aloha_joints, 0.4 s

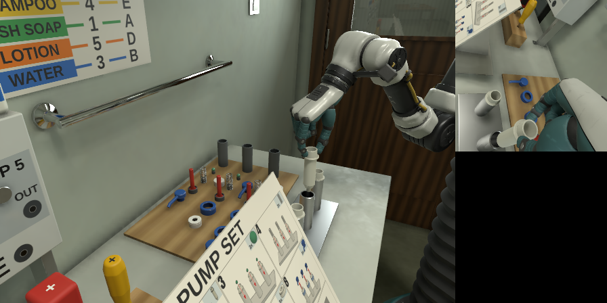R joints 17 4 120 2 -99 5, 472 -251 218, -1 0 -100, 100 -6 -1, 10, tips 15 29 124, 15 64 125, 6 45 63, -10 42 56, -22 42 51. Torso joints 374. Base. Camera 913 222 515, -41 -81 -43, -89 46 -3
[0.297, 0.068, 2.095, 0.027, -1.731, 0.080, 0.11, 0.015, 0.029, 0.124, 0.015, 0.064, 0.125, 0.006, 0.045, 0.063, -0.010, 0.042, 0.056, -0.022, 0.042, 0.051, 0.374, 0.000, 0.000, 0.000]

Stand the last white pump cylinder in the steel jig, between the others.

[0.269, 0.047, 2.070, 0.004, -1.671, 0.069, 0.00, 0.016, 0.045, 0.119, 0.018, 0.048, 0.120, 0.006, 0.045, 0.063, -0.011, 0.043, 0.055, -0.022, 0.042, 0.051, 0.374, 0.000, 0.000, 0.000]
